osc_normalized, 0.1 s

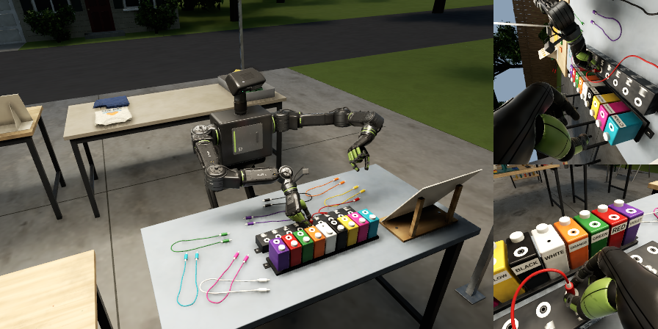R 597 58 59, 45 46 -76, 71 -71 -1, 3, tips 16 35 124, 16 60 126, 7 45 63, -10 43 56, -22 42 51. L 569 317 233, 70 -14 -70, 20 98 0, 13, tips 15 -27 124, 15 -66 125, 6 -44 74, -10 -40 66, -21 -39 60. Base. Camera 1495 -566 935, -81 32 -49, 39 92 -4

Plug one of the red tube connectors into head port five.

[-0.006, 0.001, 0.005, 0.000, 0.000, 0.000, 0.82, -0.008, -0.020, 0.001, -0.006, 0.014, 0.001, 0.000, -0.007, 0.019, 0.001, -0.014, 0.013, -0.002, -0.006, 0.013, 0.000, 0.000, 0.000, 0.000, 0.000, 0.000, 0.73, 0.000, 0.000, 0.000, 0.000, 0.000, 0.000, 0.000, 0.000, 0.000, 0.000, 0.000, 0.000, 0.000, 0.000, 0.000, 0.000, 0.000, 0.000]
